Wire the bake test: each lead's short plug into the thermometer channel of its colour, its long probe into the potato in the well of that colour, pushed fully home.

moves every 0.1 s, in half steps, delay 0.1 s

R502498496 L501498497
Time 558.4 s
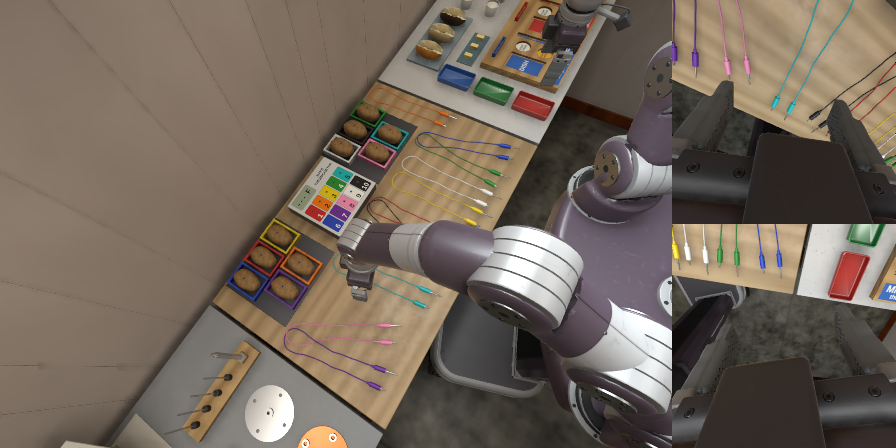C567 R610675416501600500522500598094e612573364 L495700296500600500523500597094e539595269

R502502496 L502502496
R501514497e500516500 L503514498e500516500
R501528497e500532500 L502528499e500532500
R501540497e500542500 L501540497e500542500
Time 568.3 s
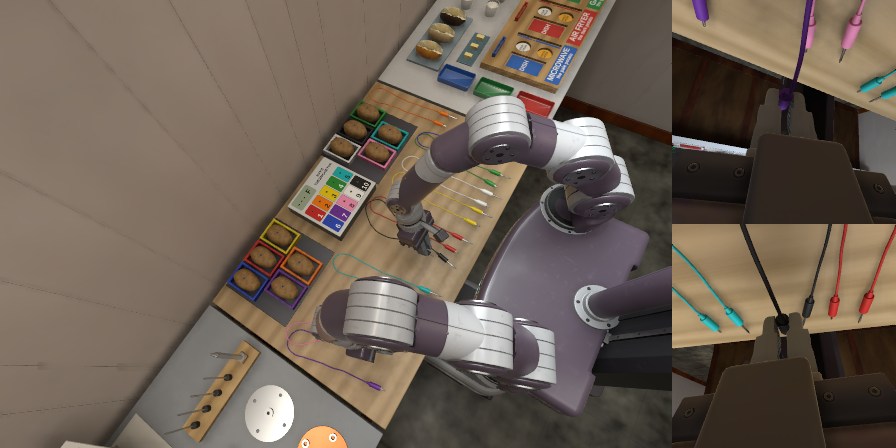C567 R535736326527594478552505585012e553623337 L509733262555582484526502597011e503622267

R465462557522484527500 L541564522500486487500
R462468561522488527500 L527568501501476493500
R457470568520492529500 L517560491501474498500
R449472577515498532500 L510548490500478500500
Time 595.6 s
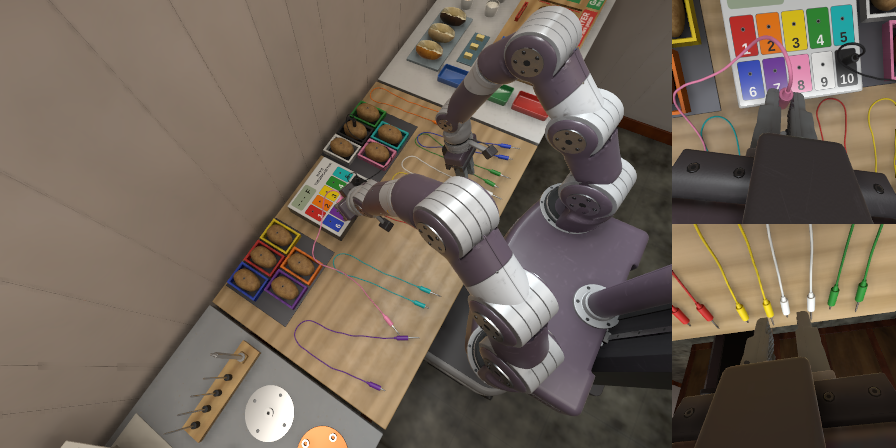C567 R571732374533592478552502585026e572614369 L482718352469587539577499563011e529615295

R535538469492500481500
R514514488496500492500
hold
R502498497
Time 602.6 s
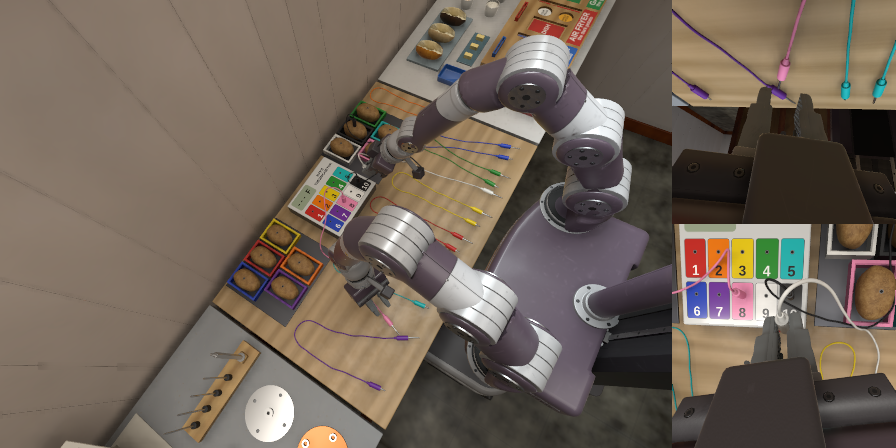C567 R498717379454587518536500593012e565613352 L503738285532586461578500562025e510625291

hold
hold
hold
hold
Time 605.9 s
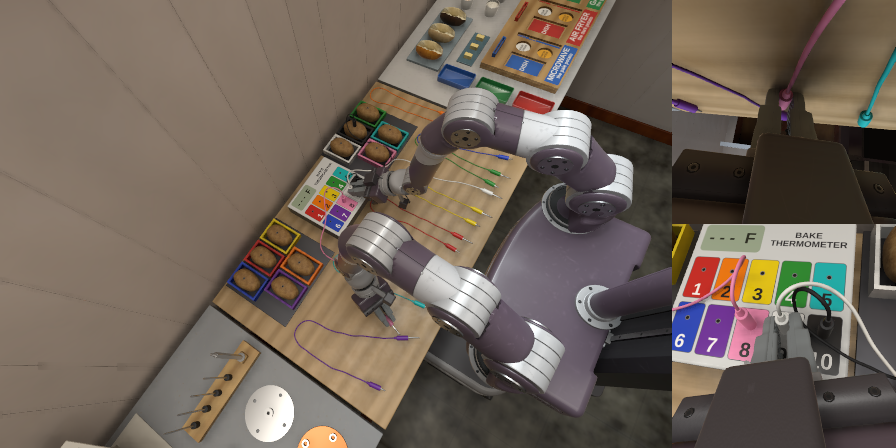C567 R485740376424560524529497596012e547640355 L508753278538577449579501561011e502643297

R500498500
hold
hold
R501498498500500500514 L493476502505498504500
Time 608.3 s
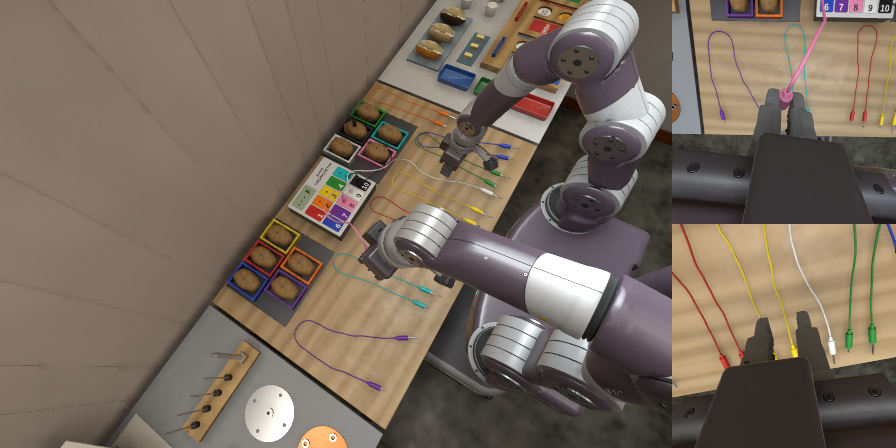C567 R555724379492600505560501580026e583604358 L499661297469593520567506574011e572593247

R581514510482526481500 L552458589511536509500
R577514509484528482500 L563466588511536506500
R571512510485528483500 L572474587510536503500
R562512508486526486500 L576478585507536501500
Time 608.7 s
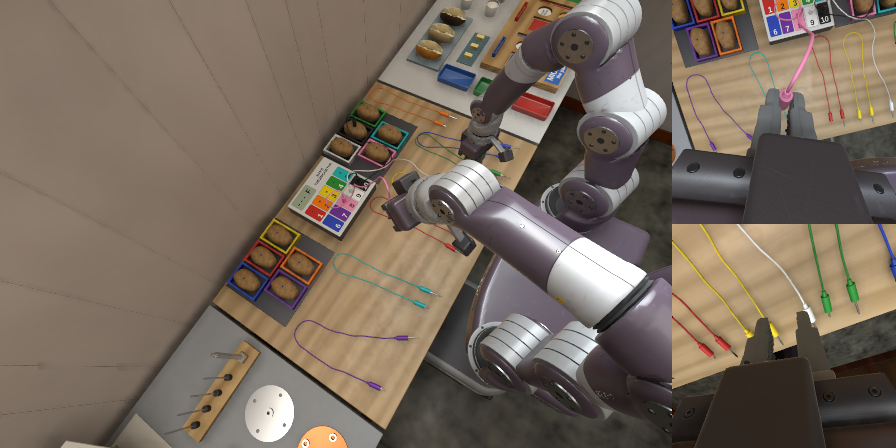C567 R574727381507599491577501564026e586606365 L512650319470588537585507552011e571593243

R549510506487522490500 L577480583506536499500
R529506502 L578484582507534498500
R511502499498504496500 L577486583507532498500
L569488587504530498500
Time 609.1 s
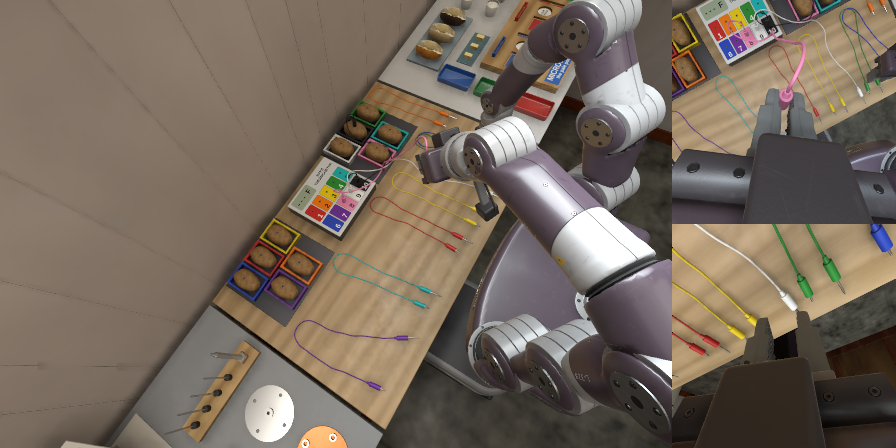C567 R583729382510598482584501554026e589608372 L528646338480586547595506530011e566592245

L561492591504526498500
R500498500 L551500596502520497500
L543512600500516497500
L537534595497512498500
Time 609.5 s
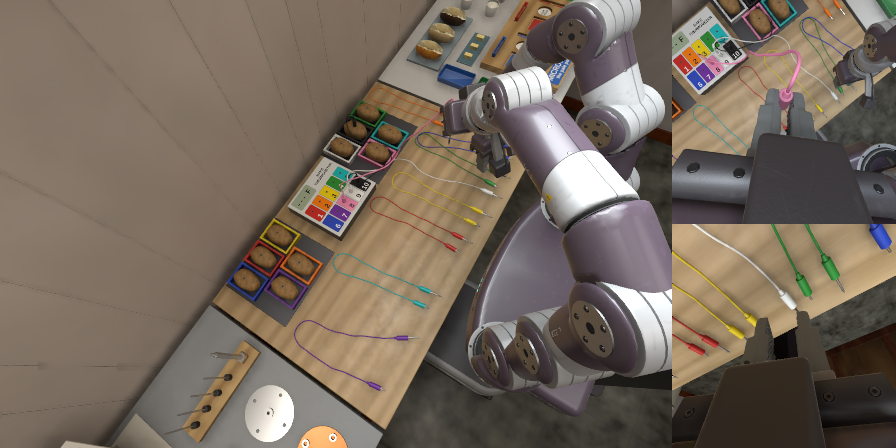C567 R583729382511598482585500553026e589609372 L541644358489586550599505513011e561592259

L530556585492510497500
L521578567488506496500
L512594550482502496500
L504606534481500495500
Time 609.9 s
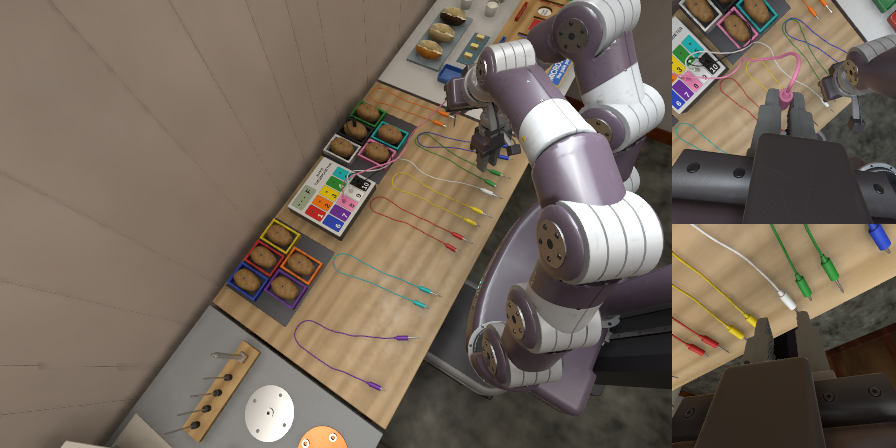C567 R583729383511598482585500553026e589609372 L546658376494590544600503507011e559596280

L495610522481498495500
L485610516480494497500
L477608513481492498500
L466606511491490498500
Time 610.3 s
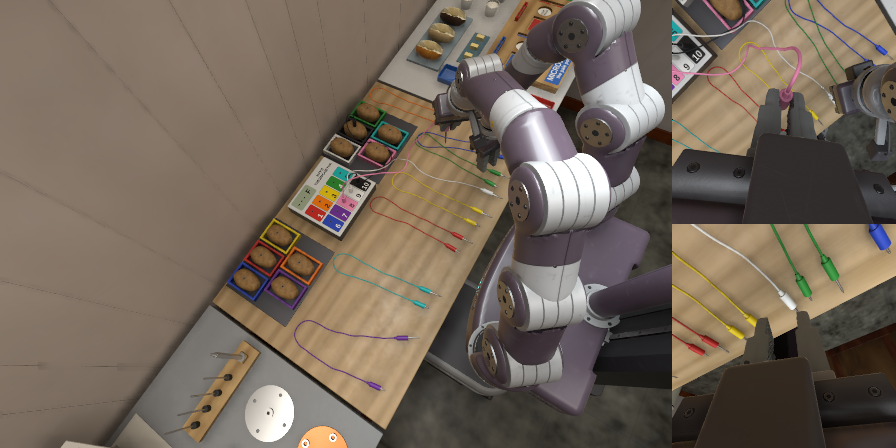C567 R583729382511598482585500553026e589608372 L545681381496596529600501509011e557604297

L453600511501488498500
L439590513507486501500
L425580517510482503500
L415568524513480503500
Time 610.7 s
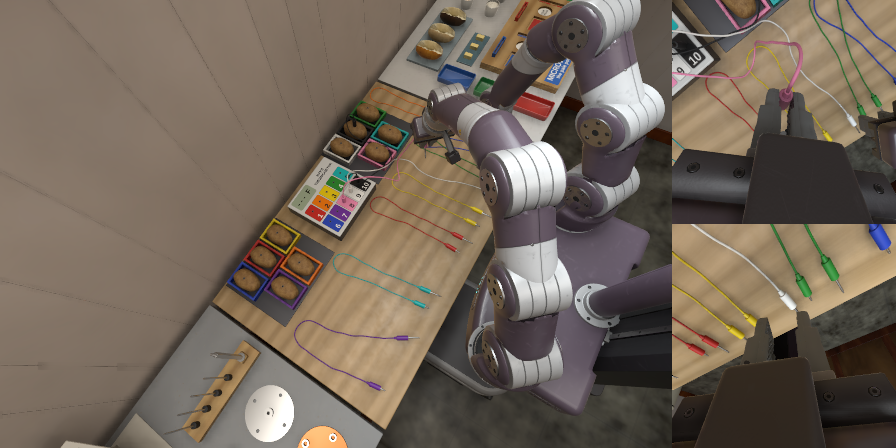C567 R583729382511598482585500553026e589608372 L536699385495596529599500517011e551613307

L411556532515482504500
L411550542515482504500
L415546550512484504500
L431540555512488504500
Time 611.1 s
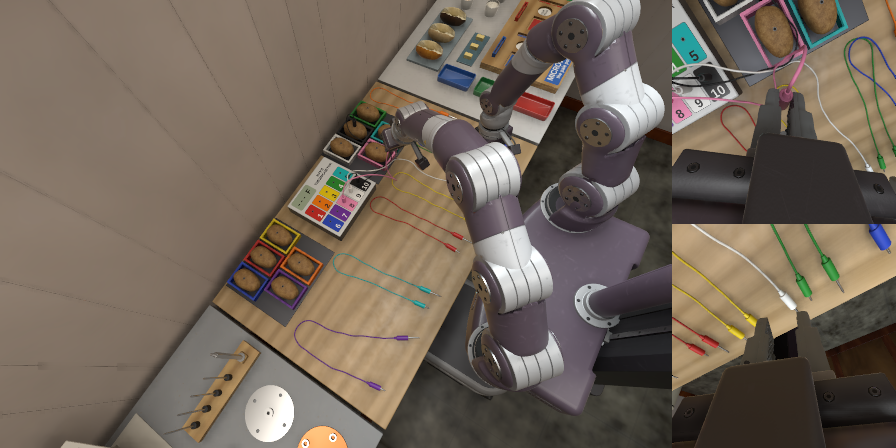C567 R583729382511598482585500553026e589608372 L515714394488592537595499532011e543623314

L449534554512492504500
L474522533
hold
hold
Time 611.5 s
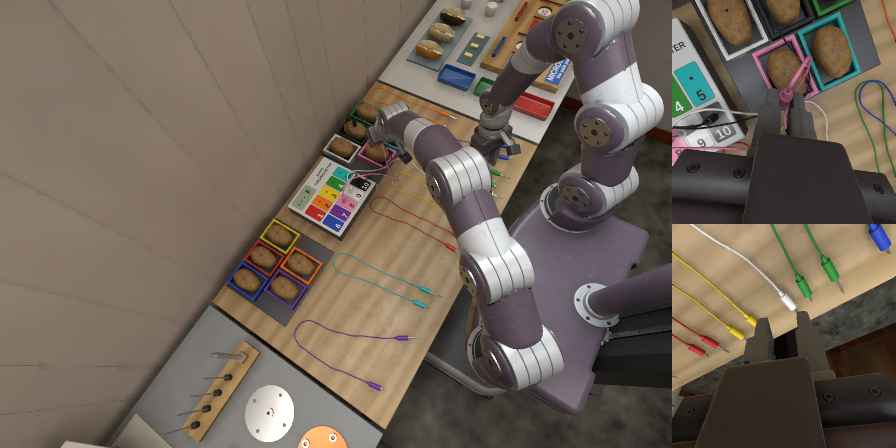C567 R583729383511598482585500553026e589608372 L506720404484590542593500536011e537636321

hold
hold
hold
L498498496
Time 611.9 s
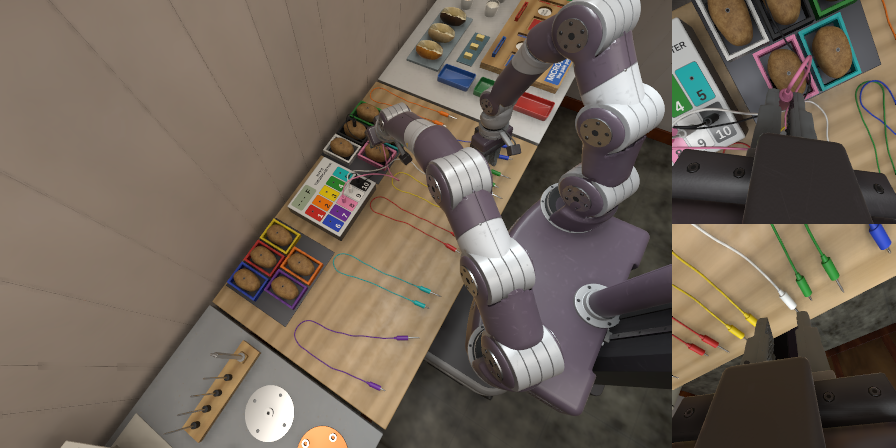C567 R583729382511598482585500553026e589608372 L506720403484589542593500536011e537636321

L498498496
hold
hold
L500502510512502504500
L498508522523502510500
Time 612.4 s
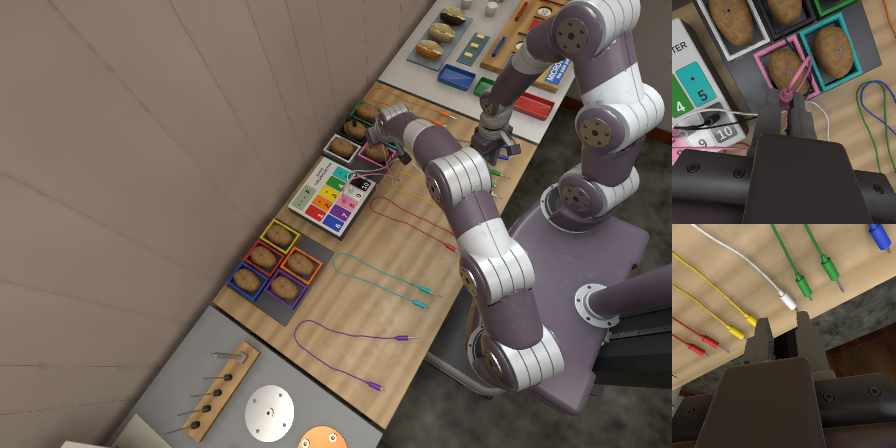C567 R583729382511598482585500553026e589608372 L506720403484589542593500536011e537636321

L499516527527502511500
L500524526530502511500
L502530520531502512500
L502530514531502512500
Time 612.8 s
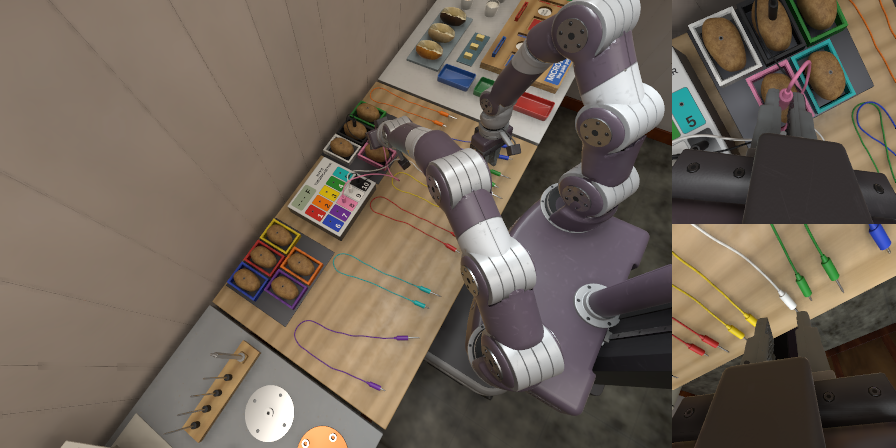C567 R583729382511598482585500553026e589608372 L505724409479579558594500534011e538638322

L502526507525502510500
L503522502518502506500
L503518500509502505500
L502516497503500502500
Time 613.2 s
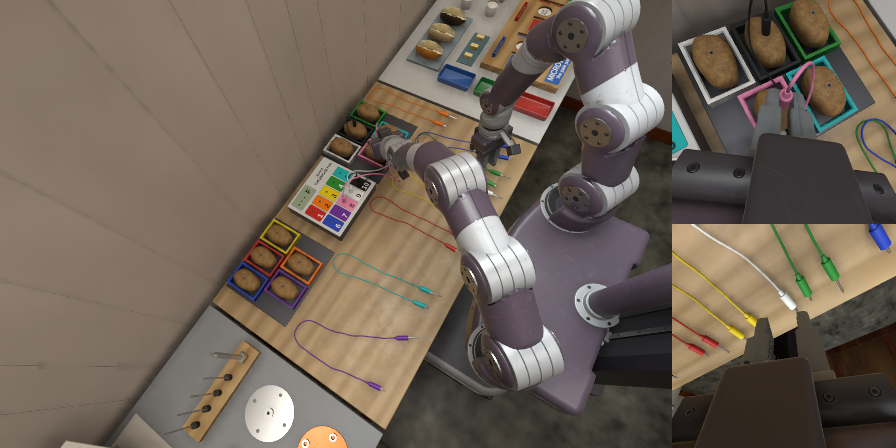C567 R583729382511598482585500553026e589608372 L505730412475565571594501533011e537643323

L502518497
L501520496
L501522496
L501524496
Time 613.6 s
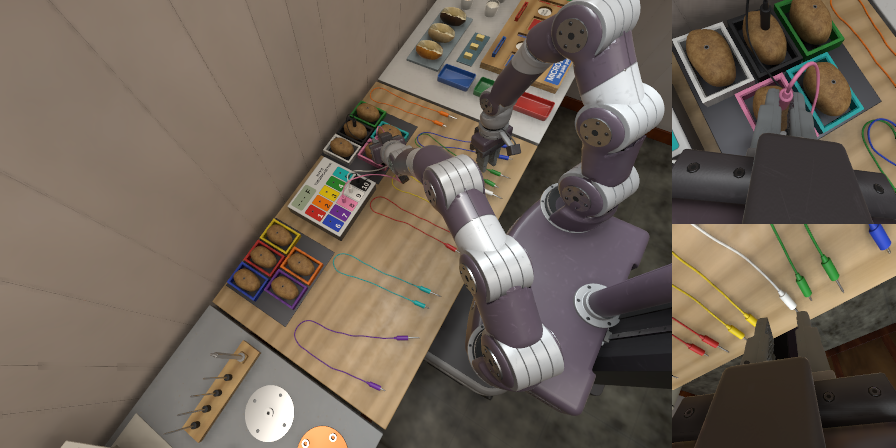C567 R583729382511598482585500553026e589608372 L505734412474564572594501533011e537647325

L501528496
L502528494
L502536494
L503542492
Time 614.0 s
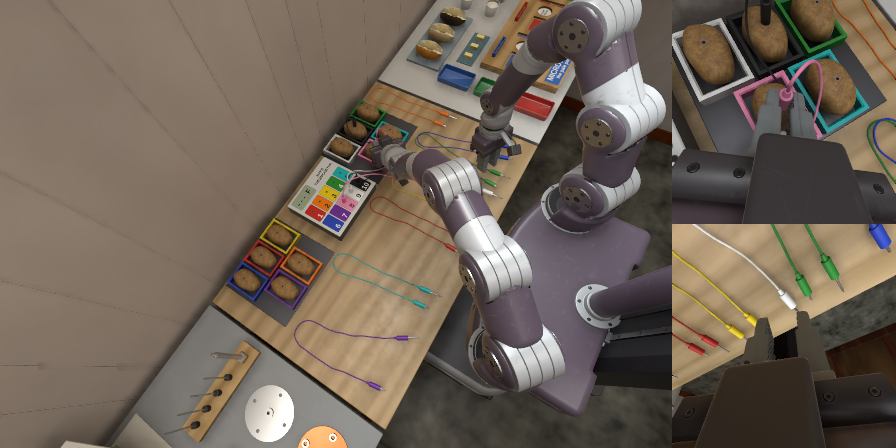C567 R583729382511598482585500553026e589608372 L505737412473562574594501533011e537650325

L503532492
L503522492
L502512494
L501500496
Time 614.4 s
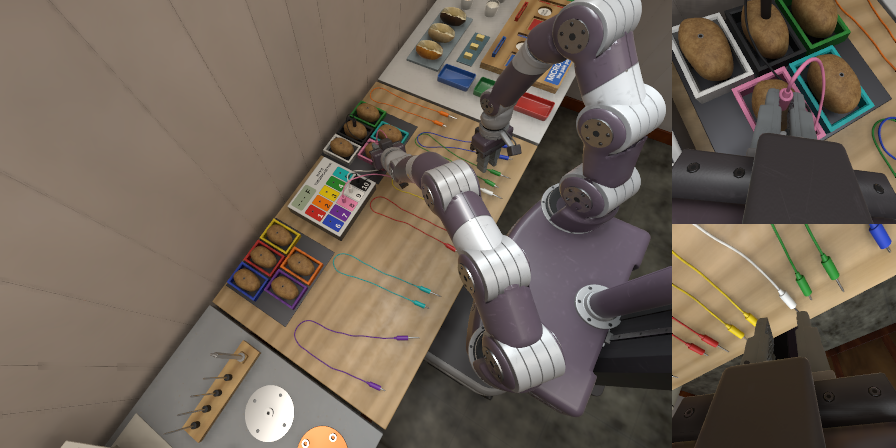C567 R583729382511598482585500553026e589609372 L505740412473561574594501533011e537652326

L502498497
hold
hold
R508514486495492493495
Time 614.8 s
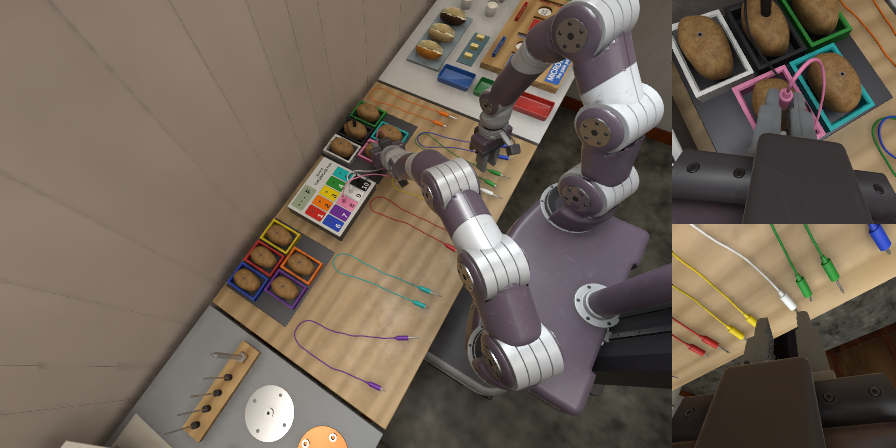C567 R583729383511598482585500553026e589609372 L505739412474564572594501533011e537651326

R515530478486482486500
R517538475482476481500
R517542475482474481500
R516544477481474482500
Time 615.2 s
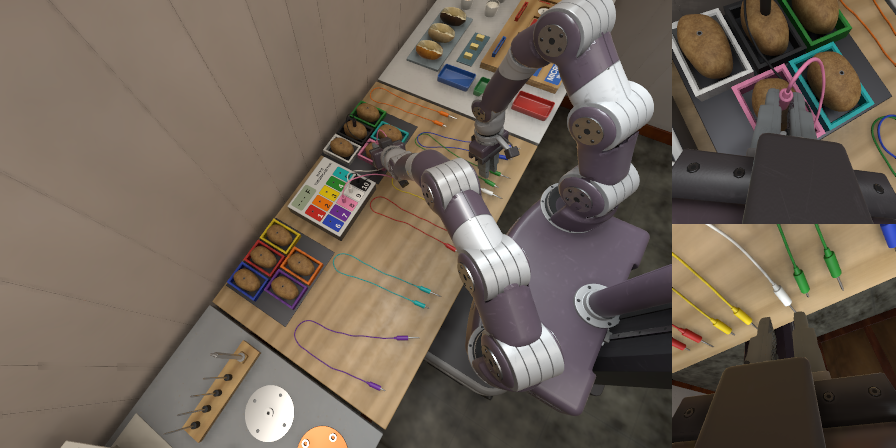C567 R585735379523594475578498563021e583615377 L506739412474564572594501533011e537651326

R515544478481474482500
R512544481482472481500
R510544485482474481500
R506538489484478485500
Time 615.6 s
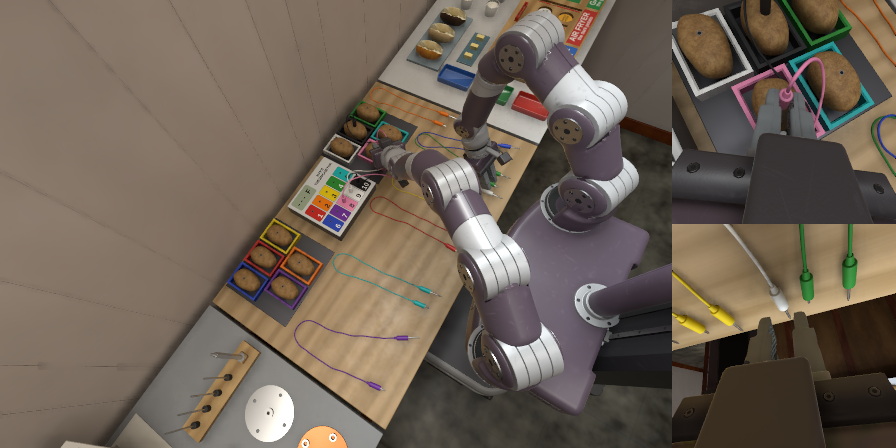C567 R588745375542585468563498578021e572628383 L506739412474564572594501533011e537651326

R503530492487482490500
R502520494
R501512496
R501504498500500500500
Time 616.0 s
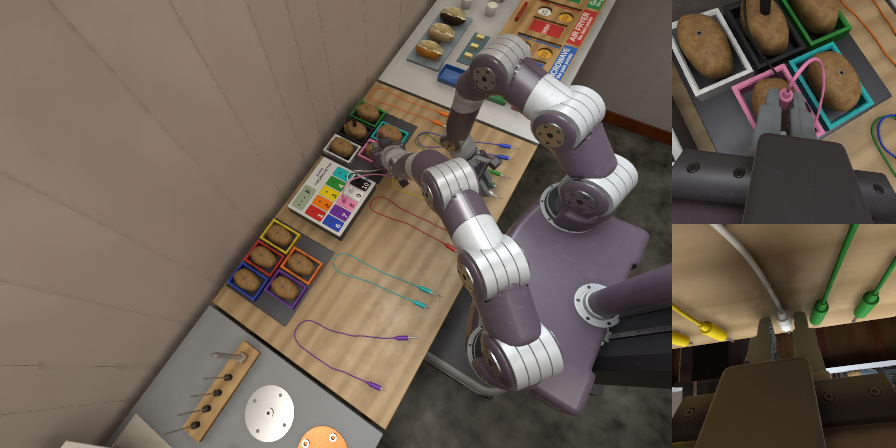C567 R589752374553578467552501585021e566639385 L506739412474564572594501533011e537651326

hold
hold
R500502497502500501480
hold
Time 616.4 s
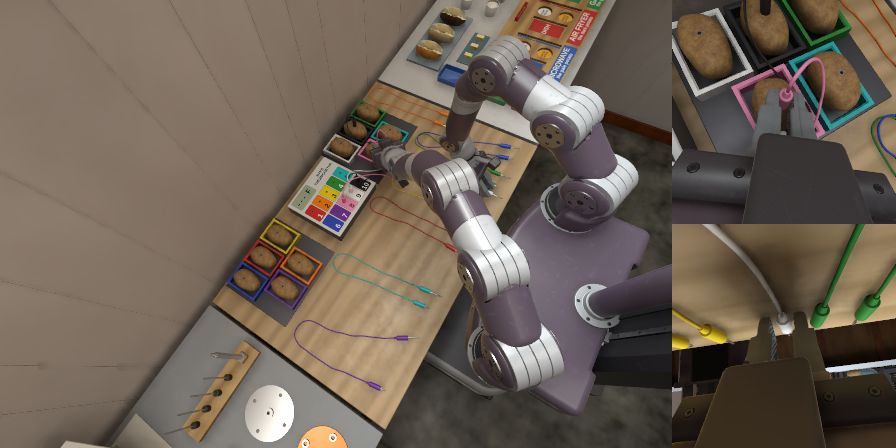C567 R589752374553578466552501585020e565640385 L506739412474564572594501533011e537651326

hold
hold
hold
hold
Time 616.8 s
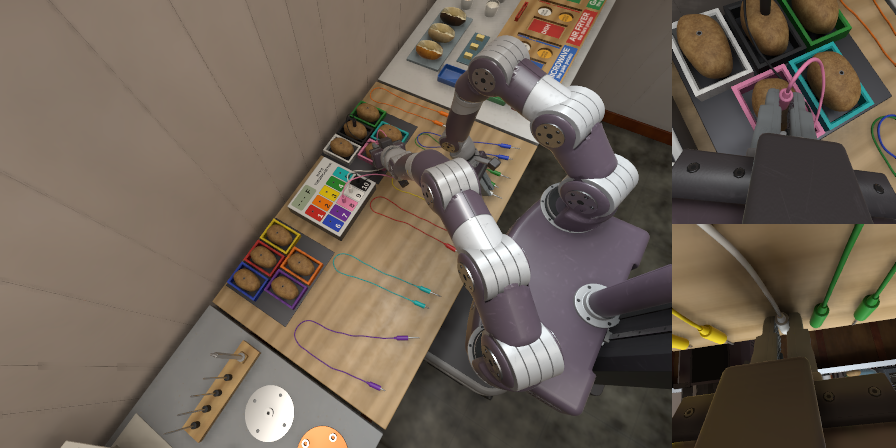C567 R589752374553578467552500585012e565640385 L506739412474564572594501533011e537651326

L498498499500500500514
hold
hold
hold
R496490499502502504500
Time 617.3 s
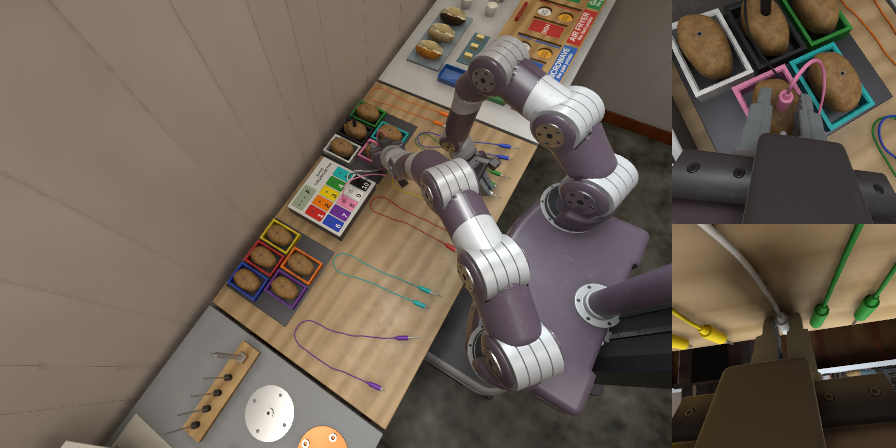C567 R589752374553578467552500585012e565640385 L505740412474564572594501533025e537651326

R486470504507504508500
R469448514510504513500 L504486488497500498500
R448434520514502518500 L509466476491498495500
R432432525517500521500 L512452456483498492500
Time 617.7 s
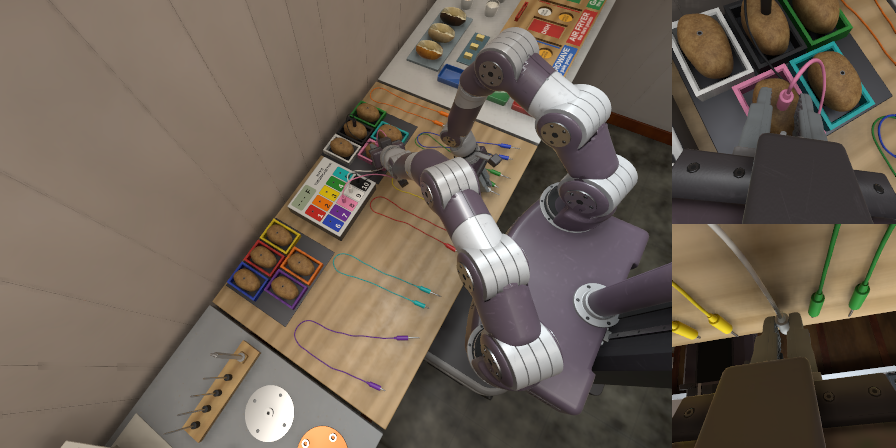C567 R585747376548582470554500584012e568632382 L506739411474565571594501533025e537649325

R421436529517500521500 L516448431476496489500
R413444533515498522500 L517450411471494485500
R409452535516498525500 L517460401468492485500
R406456535515500527500 L517470394467492484500
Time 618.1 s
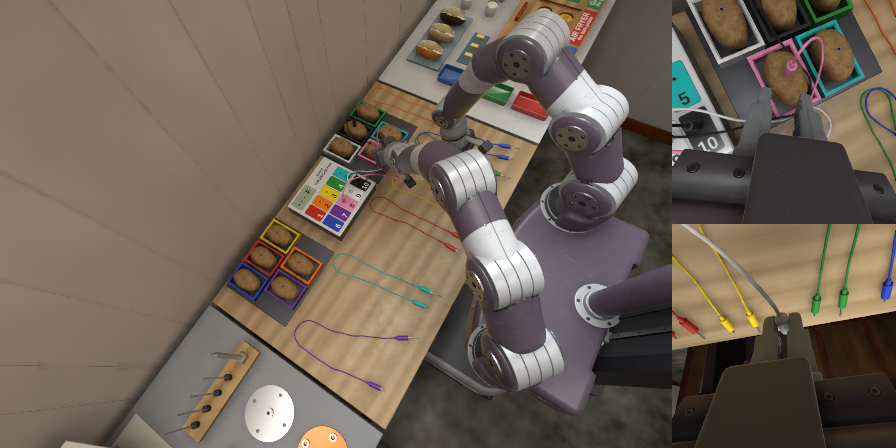C567 R568733383534592481553498585012e571619372 L509728398478577559593499536025e539633318

R403460536515502527500 L517480388465490483500
R400464536513502528500 L518486387465490483500
R399468538513500528500 L518492387467490484500
R399472540516500528500 L516496386467488484500
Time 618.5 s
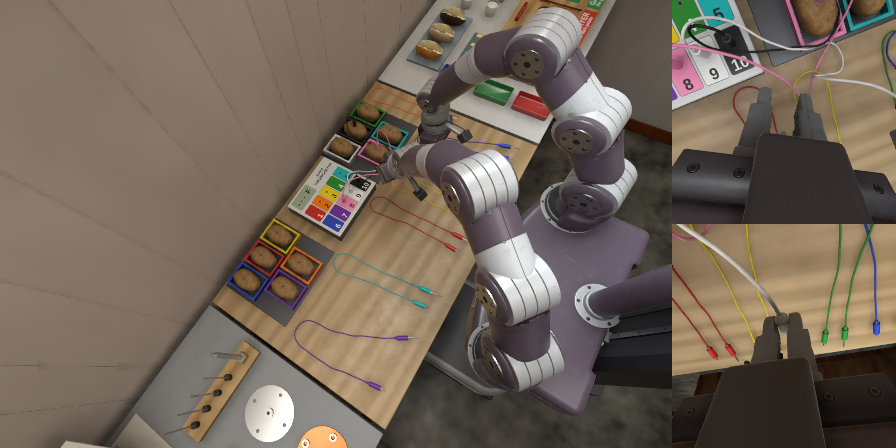C567 R547724391515599491554499584012e572614368 L513723375485591538590497543025e540620308

R399476538517498526500 L515500387467488484500
R398478539517498526500 L515504387467488484500
R397482541517500526500 L515508387467486484500
R397486541517500526500e486514502 L516510393468484482500e486488489
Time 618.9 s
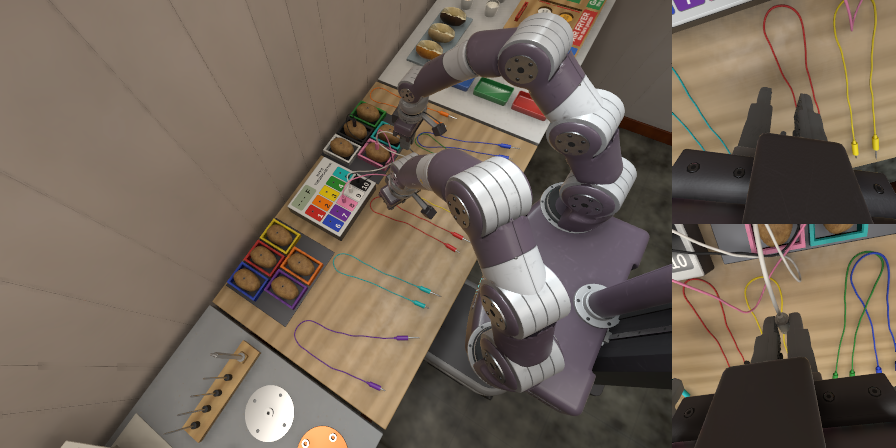C567 R525718400496600503553500585012e569616367 L516723351494599515586498551025e540613301

R397490541517500526500 L514512399471482482500
R395494542517500526500 L513514403475480480500
R397500544517500526500 L512516405476478479500
R408506542516502525500 L511518409478478480500
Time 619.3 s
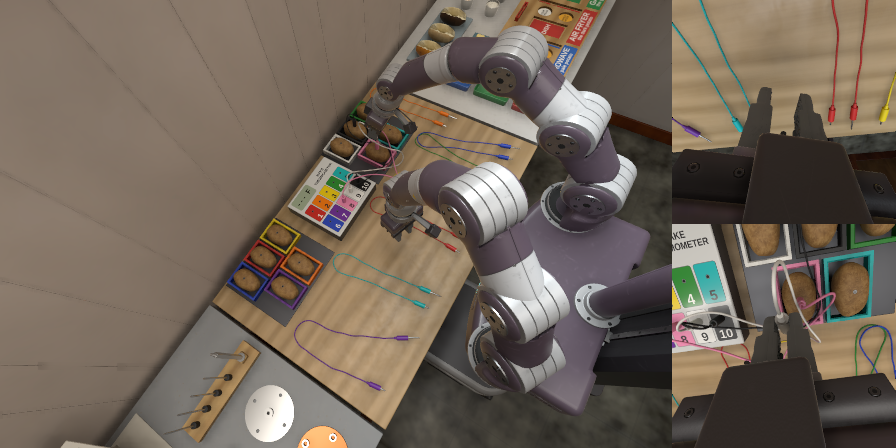C567 R501716410477596515553499585012e562622368 L519725329507600494578498563025e536611297

R421514539513502523500 L513520413478476480500
R445514528509502517500 L512520417479474481500
R477508513 L511520422482472481500
L511524425484472482500
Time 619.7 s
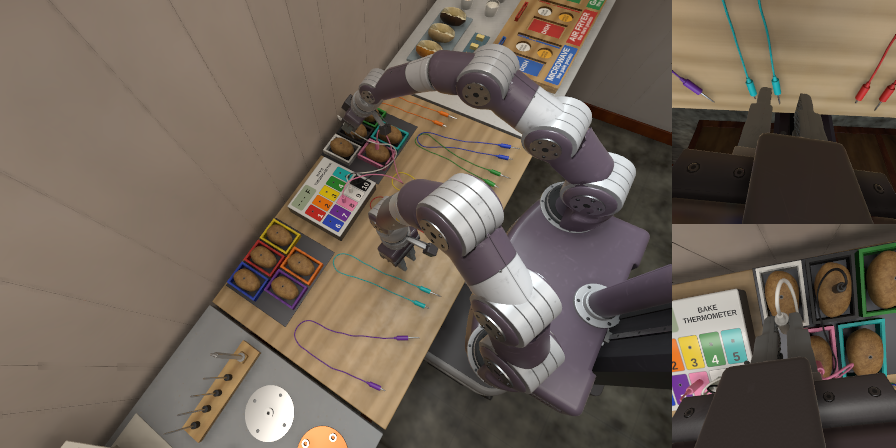C567 R484718418463590524554500584012e556632371 L521730310524595482565498576025e529613295

R504500498502500501500 L510526429484472482500
L509530441485474483500
L506536454490478484500
L504530470491484488500
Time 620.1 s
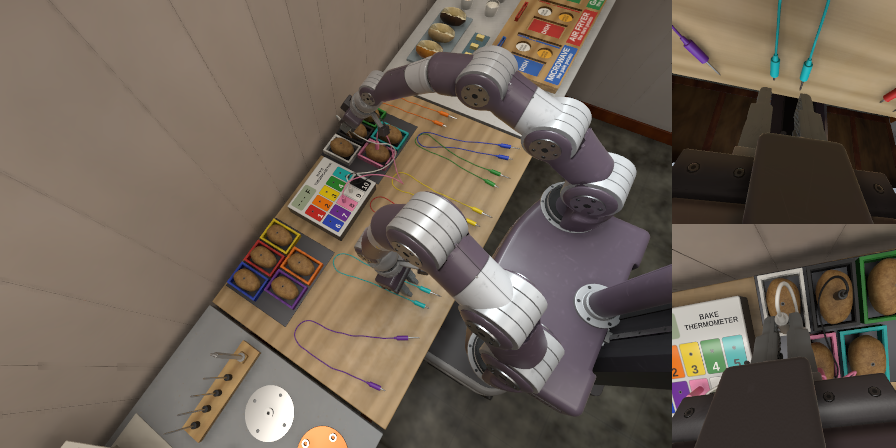C567 R483718418462589525554500584012e555633371 L523736295542588478547499588025e518620292

hold
hold
L503498500
hold
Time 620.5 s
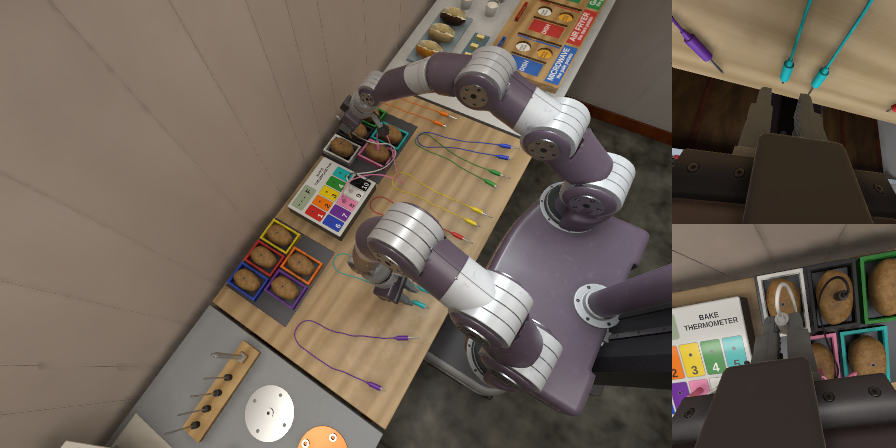C567 R483718419462589525554500584012e555633371 L523740292548585478540500591025e513624291

hold
R490502503505498509500 L519526492496502492500
R482508506514496518500 L535552484492504484500
R481518508519496525500 L531558486492502484500
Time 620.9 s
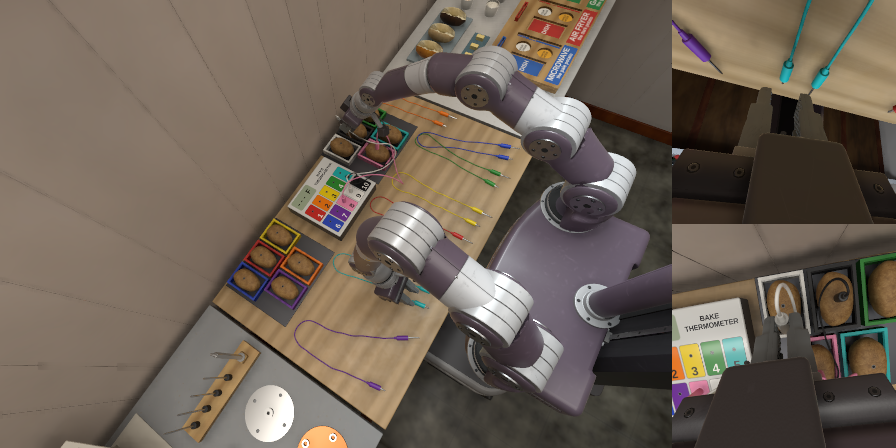C567 R482719419459588526554500584012e555633371 L525742291550584477541501591025e512627293

R482526506520496526500 L522550492494502488500
R488528503522498527500 L512534497498502493500
R493528499520498526500 L504516498500500497475
R497524498517498521500 L502504497
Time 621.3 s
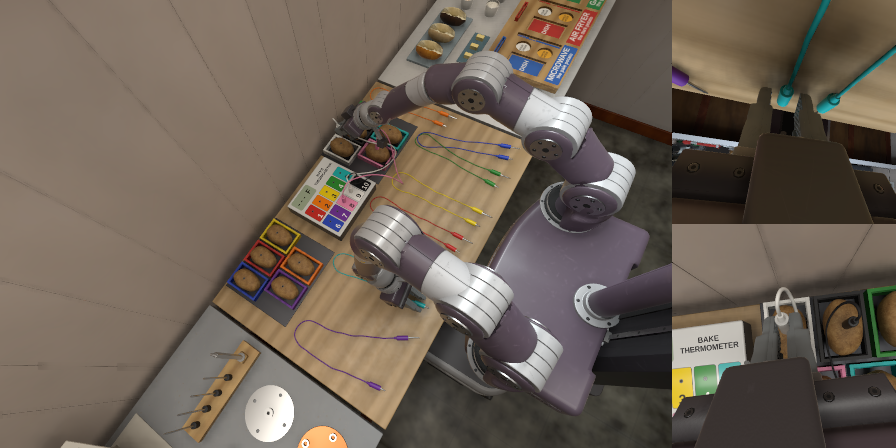C567 R478724420443574537552497586012e554636371 L530753289557577472543501590025e507640298

R500520497512498517500
R500514497 L502502497
R501512498
R501508498
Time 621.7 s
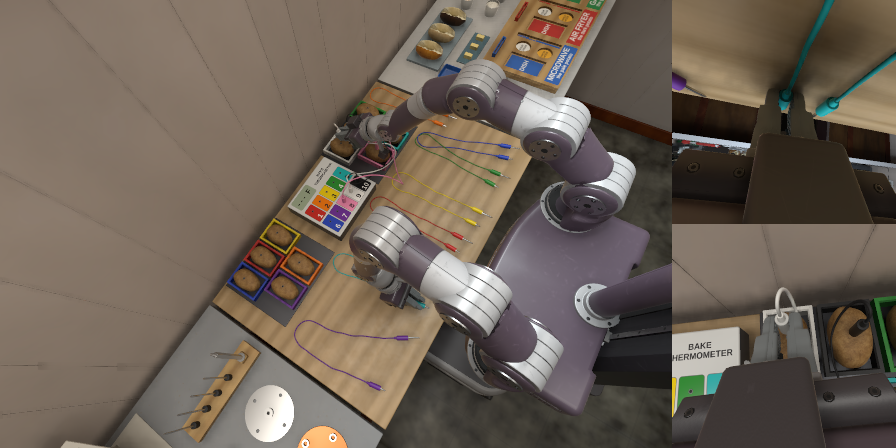C567 R477729420434563542551496586012e553641372 L530753289558577473543500590011e507641298

R501506498
R501508498
hold
hold
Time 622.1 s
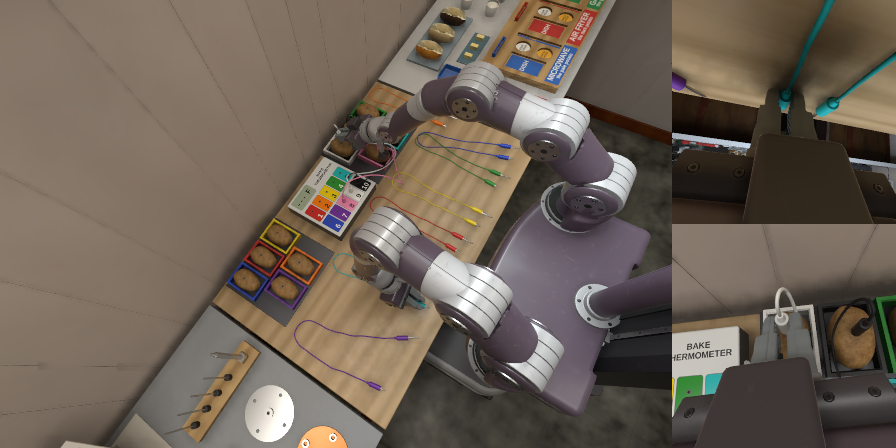C567 R477730420434562542551496586012e553642372 L530753289558577473543500590011e507641298

hold
hold
hold
R503494500
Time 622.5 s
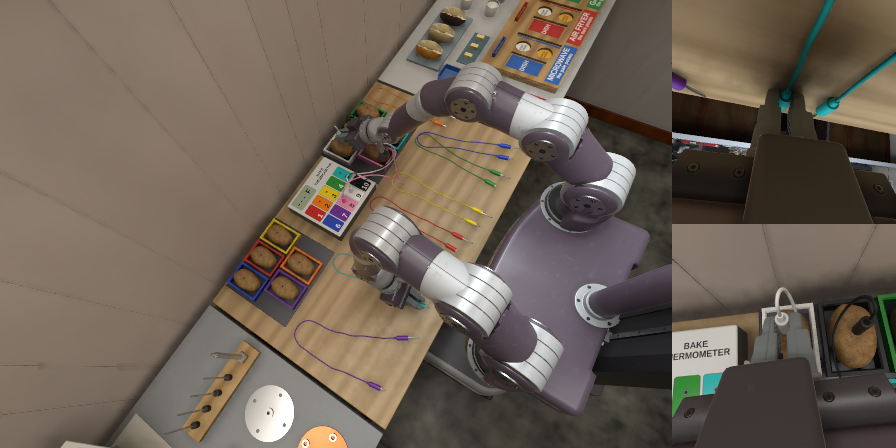C567 R477731420434563542551496586012e553642372 L530753289558577473543500590011e507641298

hold
hold
hold
R502504497
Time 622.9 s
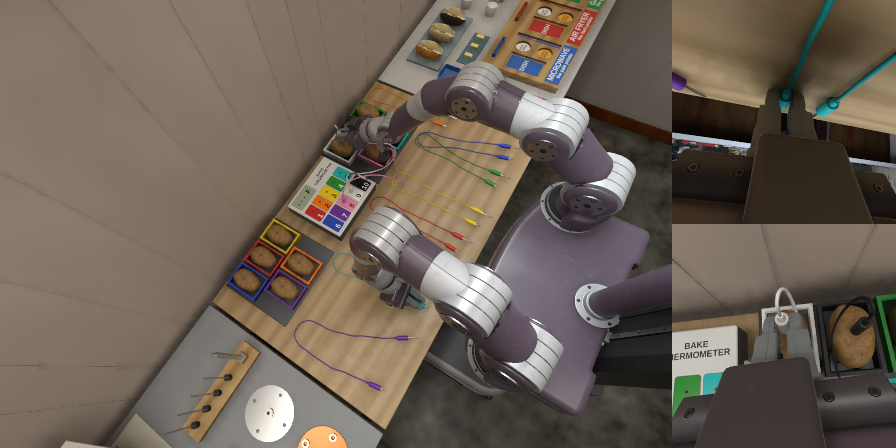C567 R477731420434563542551496586012e553642372 L530753289558577473543500590011e507641298

R502512497
R501518498
R504524498
R506528499501500498500
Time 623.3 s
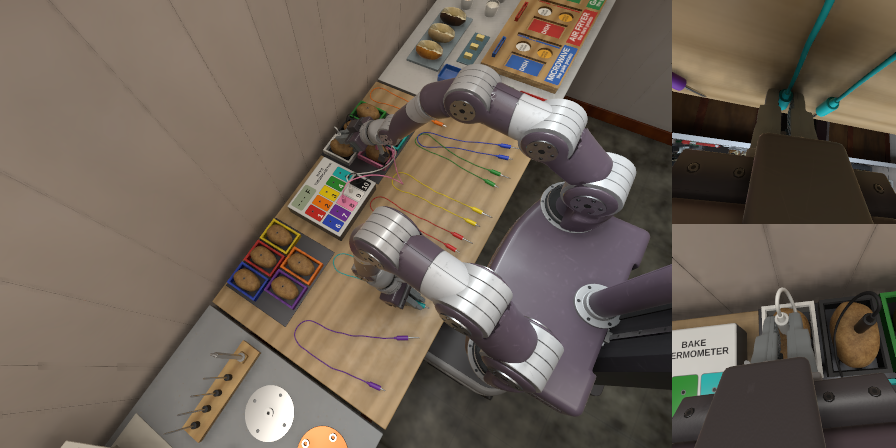C567 R477733420434562542551496586012e552644372 L530753289558577473543500590011e507641298

R506536499
R507538498
R507544498
R507540498
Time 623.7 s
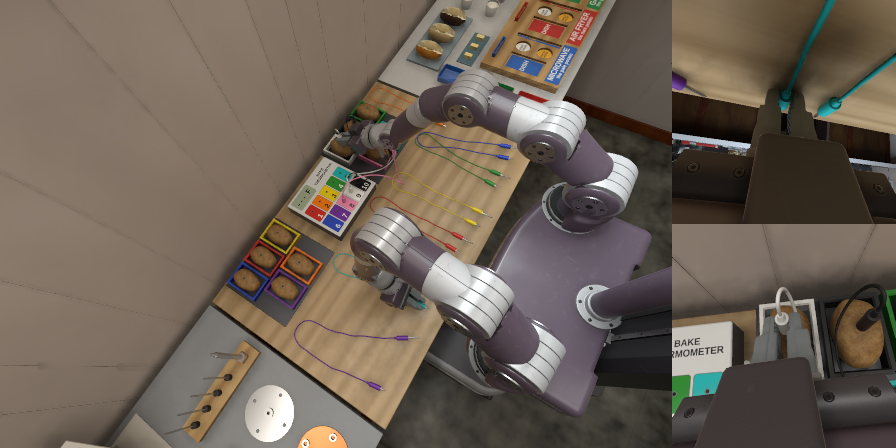C567 R477736420432560543551496586012e551647373 L530753289558577473543500590011e507641298

hold
R504510498
R504498498
R503496500
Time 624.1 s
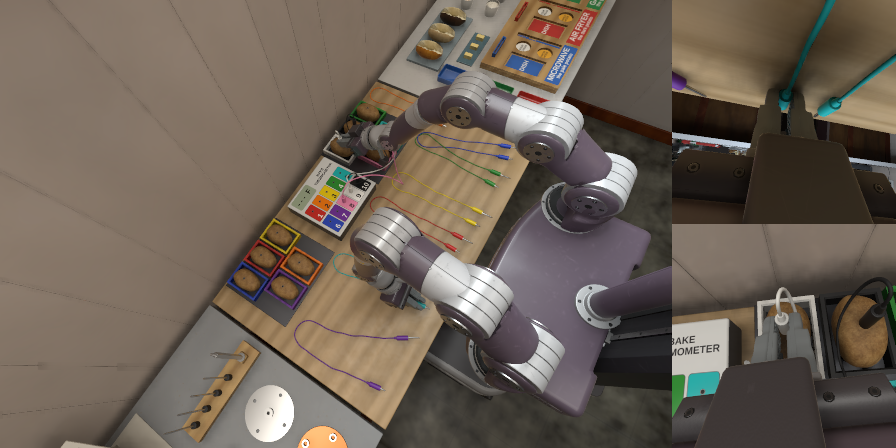C567 R477738420433561542551496586012e551648373 L530753289558577472543500590011e507641298

hold
hold
R502496497500500500514 L495482506505504509500
L488460516509508515500
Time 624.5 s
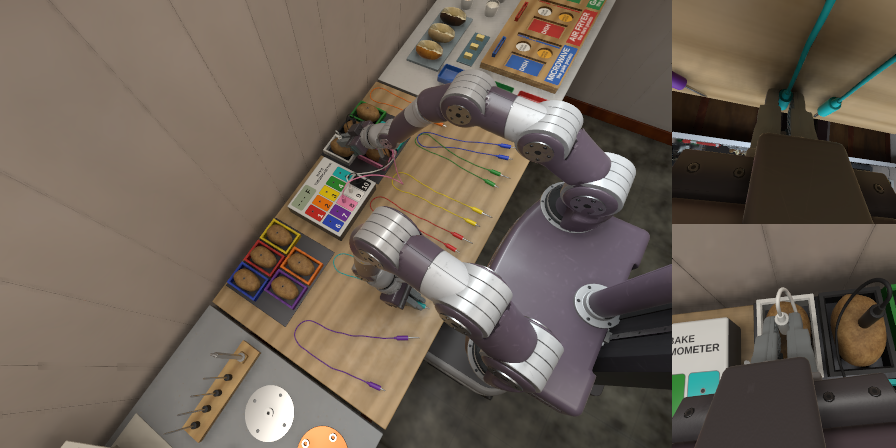C567 R477738420434563542551496586012e551647373 L530753289557577472543500590011e507641298

L483442528510514516500
R504494498 L478436541514520518500
R513480493497500495500 L474438553515522520500
R527462485493500489500 L471444559515522520500
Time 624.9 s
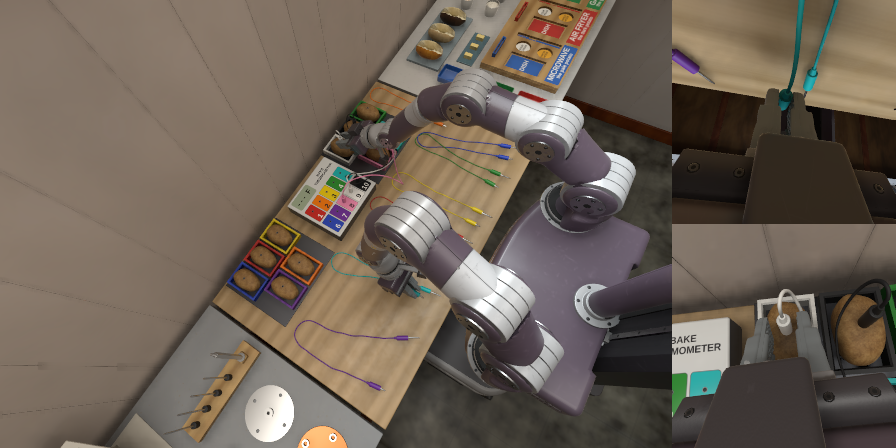C567 R478737420435563541551496586026e551647373 L525741297542587474554499584011e516626297

R544450473488502483500 L471450566517522521500
R563446463485502478500 L469454572518522522500
R577452454483502476500 L466456575518522522500
R585464450483502474500 L464460581521520522500
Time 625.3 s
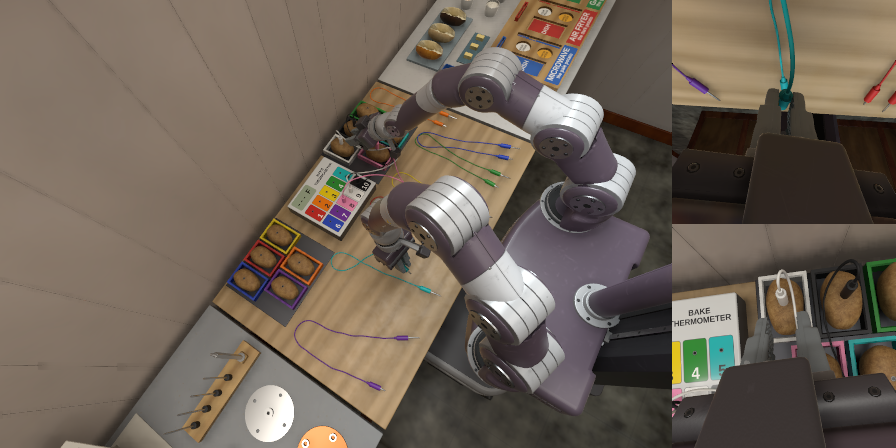C567 R489726414444575536551497586026e557632369 L518730312523595480568499573011e527616296

R589474448483502474500 L463464583523518523500
R592482448481502472500 L459466587523516523500
R596490446481502472500 L457470591524512521500
R596494446481504472500 L454472594527510521500
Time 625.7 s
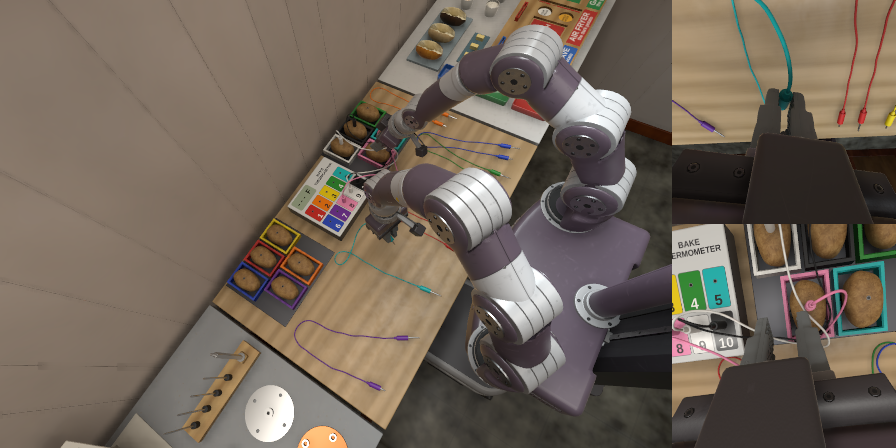C567 R509721402460588526552498585026e566618364 L509722332505600494577500564011e532613297

R597498444481504472500 L453476595530508521500
R597502444481504470500 L450480593531508519500
R597506444479504471500 L445484592529506518500
R597508444481504472500 L441490591528504519500
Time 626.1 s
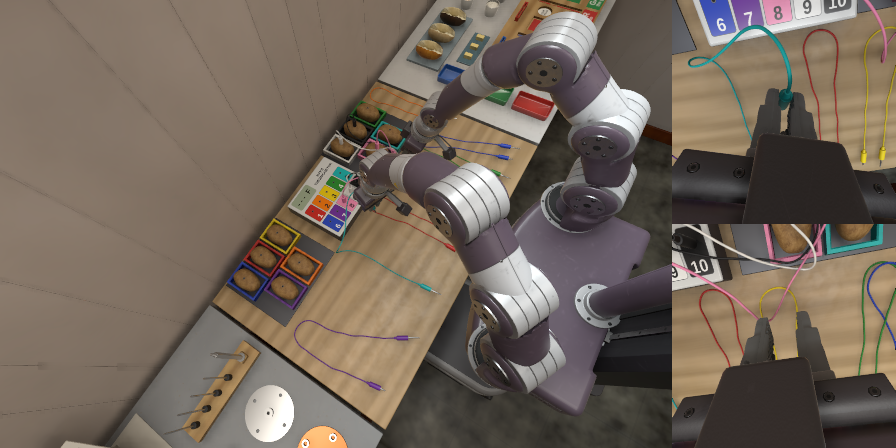C567 R527722392477596516554499584026e574611360 L500718350492599512581499559011e533614300

R599512446481504472500 L437496590530504521500
R600514444479506471500 L434500583530502521500
R597516444479506471500 L436508569526500518500
R596518446481506472500 L442512551522498515500
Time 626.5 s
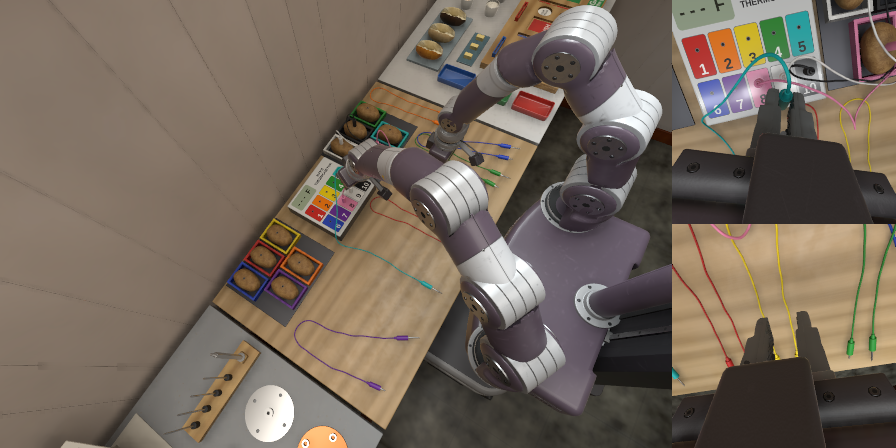C567 R551725379500600500557500582026e578608358 L484717372478591534583499556011e529621305

R587518451481506475500 L465508526513498510500
R571514459486506479500
R543508475491504488500
R516502490497502495500
